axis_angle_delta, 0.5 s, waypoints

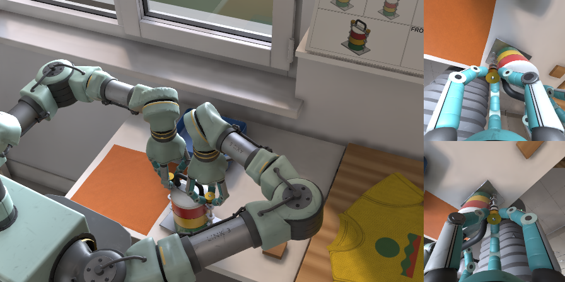R 422 -197 157, 0 0 -100, -95 -30 0, 19, tips 0 -19 146, 15 9 146, -14 10 146. L 430 -78 158, 0 0 -100, 80 -60 0, 20, tips 0 16 146, 18 -12 147, -16 -7 147. Base. Camera -309 -677 1205, 60 38 -70, 50 -86 -4

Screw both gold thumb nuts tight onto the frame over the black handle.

right position: 0.0 0.0 0.1; rotation: 0.01 0.01 -1.00 19.8; gripper: 0.4; thumb: 0.0 0.9 -0.3; index: -1.1 -0.6 -0.5; middle: 0.9 -0.9 -0.5
left position: 0.0 0.0 0.0; rotation: -0.02 0.02 -1.00 19.3; gripper: 0.3; thumb: 0.0 -1.2 -0.5; index: -1.7 1.1 -0.9; middle: 1.8 0.8 -1.0
base: 0.0 0.0 0.0
